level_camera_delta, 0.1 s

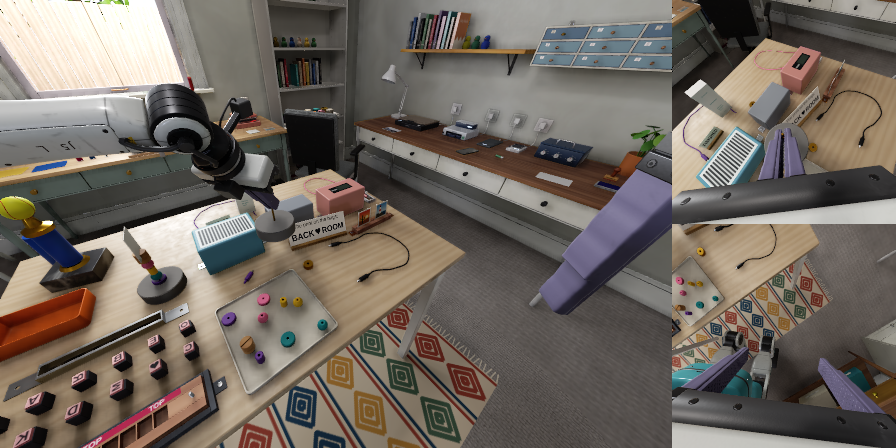R 259 163 105, 0 100 0, 99 0 -11, 128. L -148 279 435, 15 81 56, 96 1 -27, 4. Base. Head 6 38. Camera 473, 0 62 79, 100 0 0

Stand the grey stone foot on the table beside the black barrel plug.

R500500500 L550498480501517499496 B500500500
